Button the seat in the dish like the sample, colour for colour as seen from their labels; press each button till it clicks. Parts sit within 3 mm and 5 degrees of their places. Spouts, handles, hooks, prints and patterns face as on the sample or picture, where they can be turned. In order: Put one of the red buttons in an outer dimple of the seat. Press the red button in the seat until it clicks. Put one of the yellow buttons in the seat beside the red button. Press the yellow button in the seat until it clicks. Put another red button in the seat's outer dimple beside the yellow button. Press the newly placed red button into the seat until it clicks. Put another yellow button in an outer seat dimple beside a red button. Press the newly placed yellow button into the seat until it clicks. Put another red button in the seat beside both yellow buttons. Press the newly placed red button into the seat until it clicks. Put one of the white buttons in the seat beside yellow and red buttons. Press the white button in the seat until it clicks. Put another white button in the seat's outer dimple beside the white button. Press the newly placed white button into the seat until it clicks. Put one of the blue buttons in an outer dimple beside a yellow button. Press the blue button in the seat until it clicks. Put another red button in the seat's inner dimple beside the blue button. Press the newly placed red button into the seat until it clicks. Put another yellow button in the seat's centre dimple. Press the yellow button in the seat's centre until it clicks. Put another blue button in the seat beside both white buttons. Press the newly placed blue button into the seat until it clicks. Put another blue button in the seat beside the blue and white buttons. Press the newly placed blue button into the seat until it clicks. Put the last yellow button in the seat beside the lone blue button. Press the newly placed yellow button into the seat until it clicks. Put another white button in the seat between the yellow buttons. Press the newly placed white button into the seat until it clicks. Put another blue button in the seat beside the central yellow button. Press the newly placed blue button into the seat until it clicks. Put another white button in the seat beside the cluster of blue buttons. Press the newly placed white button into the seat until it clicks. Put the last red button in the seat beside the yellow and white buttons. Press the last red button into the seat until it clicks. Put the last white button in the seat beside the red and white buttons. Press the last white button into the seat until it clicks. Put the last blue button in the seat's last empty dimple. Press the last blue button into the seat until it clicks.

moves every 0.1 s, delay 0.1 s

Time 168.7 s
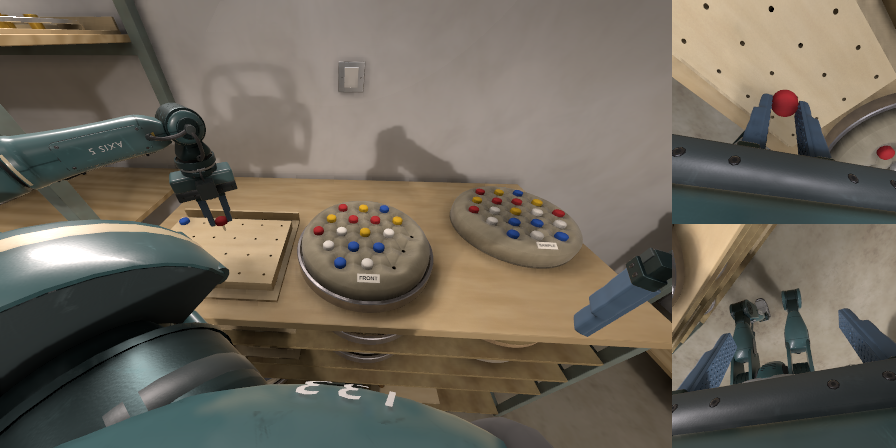C541 R573553265501600501580500439110e620512209 L440585354500600500587500549026e389534302 E536540

L557500503
L556501502
L555501502
L556500502
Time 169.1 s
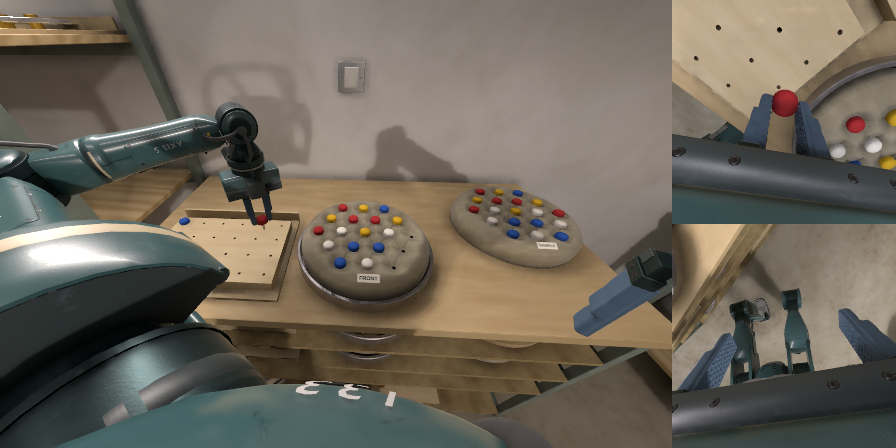C541 R573553265501600501580500439110e620512209 L464585354500600500587500549026e401540320 E536540

L557500503
L556500503
L556500502
L556500502e550506527
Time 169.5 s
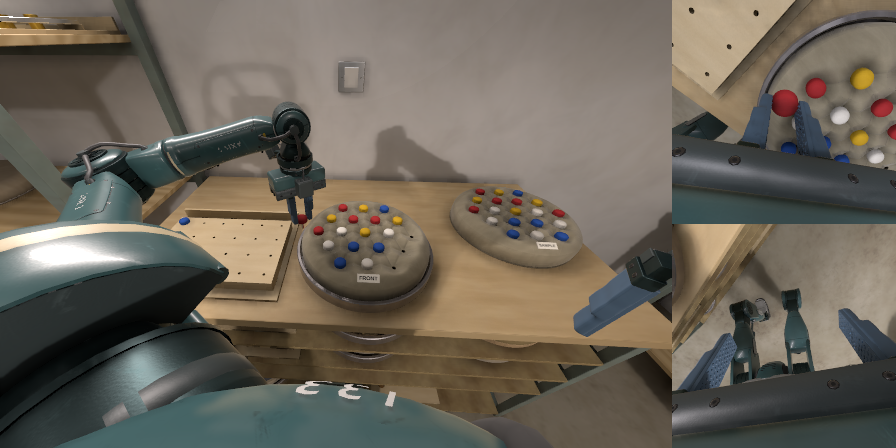C541 R573553265501600501580500439110e620512209 L485584355500600500587500549026e415545332 E536540

L556500502
L555500502
L555501502
L556501502e553496511
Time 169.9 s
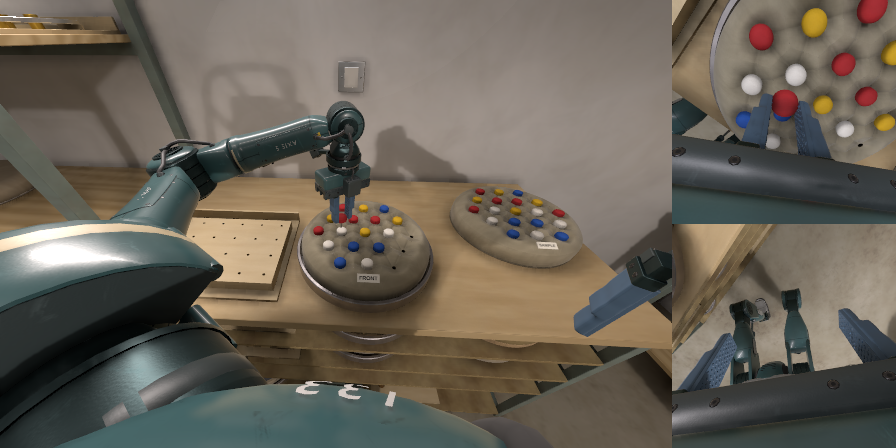C541 R573553265501600501580500439110e620512209 L512584355500600500587500549026e443548343 E536540

L556500502e551490507
L556499503e552491503
L556500503e554493499
L554502502e553495495
